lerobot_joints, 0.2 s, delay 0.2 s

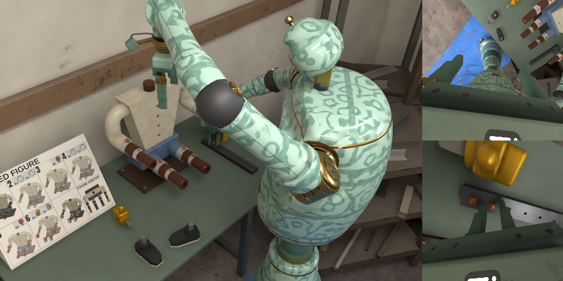R joints 28 55 -52 59 90 -69 -70, 370 -524 31, 0 0 -100, -100 7 0, 25. L joints 138 18 -103 78 -93 128 -167, 403 83 656, 0 0 -100, 0 -100 0, 110. Torso joints 532. Base. Camera 145 1045 1268, 12 -78 -61, -99 -17 2
{"right_j1.pos": 27.6, "right_j2.pos": 55.1, "right_j3.pos": -51.7, "right_j4.pos": 58.6, "right_j5.pos": 89.8, "right_j6.pos": -68.8, "right_j7.pos": -70.2, "right_grip.pos": 23, "left_j1.pos": 138.1, "left_j2.pos": 17.9, "left_j3.pos": -103.4, "left_j4.pos": 77.6, "left_j5.pos": -92.5, "left_j6.pos": 127.6, "left_j7.pos": -166.5, "left_grip.pos": 100, "t1.pos": 532.1, "forward.pos": 0.0, "left.pos": 0.0, "turn_left.pos": 0.0}

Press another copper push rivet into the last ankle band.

{"right_j1.pos": 27.7, "right_j2.pos": 54.9, "right_j3.pos": -51.7, "right_j4.pos": 58.3, "right_j5.pos": 89.8, "right_j6.pos": -68.9, "right_j7.pos": -70.3, "right_grip.pos": 9, "left_j1.pos": 138.1, "left_j2.pos": 17.8, "left_j3.pos": -103.5, "left_j4.pos": 77.5, "left_j5.pos": -92.5, "left_j6.pos": 127.6, "left_j7.pos": -166.5, "left_grip.pos": 100, "t1.pos": 532.1, "forward.pos": -0.1, "left.pos": -0.1, "turn_left.pos": 0.0}
